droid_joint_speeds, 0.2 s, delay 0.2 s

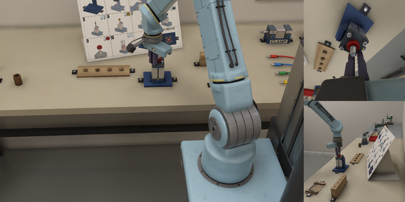R joints 74 31 11 109 -21 47 67, 258 -436 109, 0 0 -100, -68 73 0, 7. Torso joints 535. Camera 323 706 901, -4 -75 -66, -100 5 1

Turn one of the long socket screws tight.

[0.13, 0.00, 0.19, 0.00, -0.16, 0.02, -0.68, 0.70, 0.000]
